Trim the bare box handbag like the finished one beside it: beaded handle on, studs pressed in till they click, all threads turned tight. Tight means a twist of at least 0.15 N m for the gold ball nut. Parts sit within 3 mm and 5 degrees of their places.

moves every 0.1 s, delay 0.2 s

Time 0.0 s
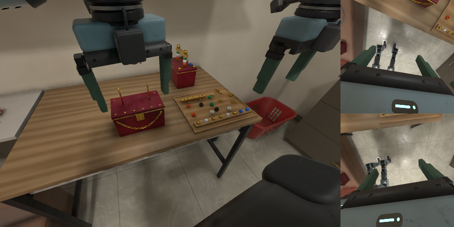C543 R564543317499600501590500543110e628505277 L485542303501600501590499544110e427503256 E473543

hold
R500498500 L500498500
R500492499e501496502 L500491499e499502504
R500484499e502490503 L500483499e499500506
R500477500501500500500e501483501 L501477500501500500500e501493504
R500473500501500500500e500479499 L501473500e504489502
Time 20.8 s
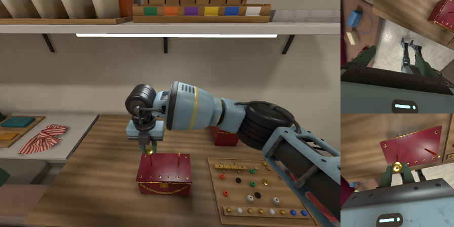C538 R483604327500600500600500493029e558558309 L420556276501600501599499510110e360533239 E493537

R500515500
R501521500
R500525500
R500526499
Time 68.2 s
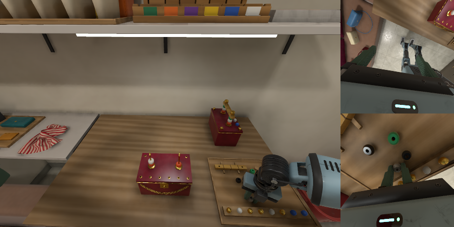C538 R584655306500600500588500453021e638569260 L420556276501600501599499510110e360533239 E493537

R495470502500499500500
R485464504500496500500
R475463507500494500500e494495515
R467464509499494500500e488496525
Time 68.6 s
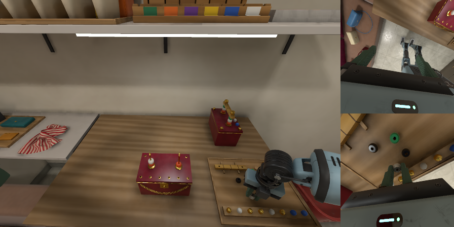C537 R582645307500600501589500454021e639566260 L420556276501600501599499510110e360533239 E493537

R463465510499493500500
R462466510500493500500
R461467510500493500500
R461467510500493500500
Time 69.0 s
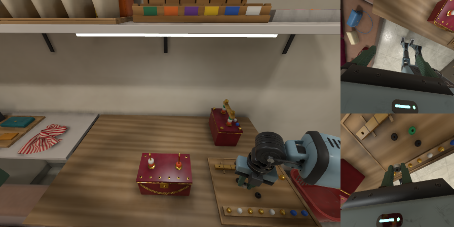C538 R568629311500600500593500464021e632565272 L420556276500600501599499510110e360533239 E493537

R461467510500493500500
R461468510500493500500
R460469511500493500500
R459470511500492500500e464488530
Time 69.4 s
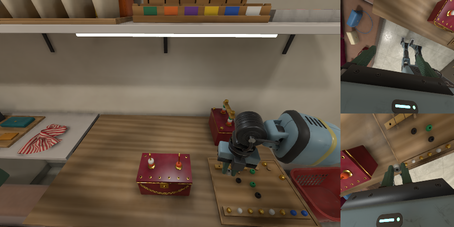C538 R550614315500600500597500474021e620563287 L420556276500600501599499510110e360533239 E493537

R457473511500492501500e463487527
R455478512500493501500
R456485512500494500500
R459494511500494500500
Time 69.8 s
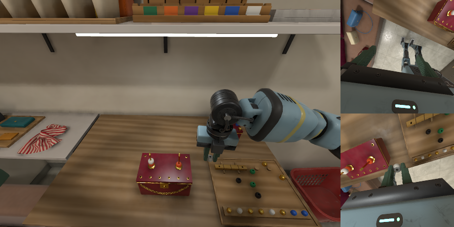C538 R532601320500600500599500486021e603558300 L420556276500600501599499510110e361533239 E493537

R464500509501495500500
R471504507501497500500
R481506505
R491509502
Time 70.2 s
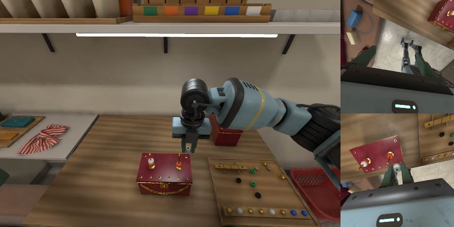C538 R515599325500600500600500494021e587557306 L420556276500600501599499510110e361533239 E493537

R497508501
hold
hold
hold
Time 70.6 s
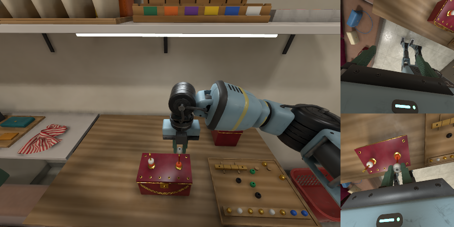C538 R510602326500600500600500494021e585559307 L420556276500600501599499510110e360533239 E493537

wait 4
R501502499
R501504499
R500507500
R500508500
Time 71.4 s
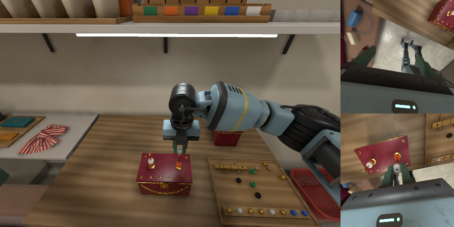C538 R511603326500600500600500494021e585559307 L420556276501600501599499510110e360533239 E493537

R500511500
R500515500
R500520500
R500523500
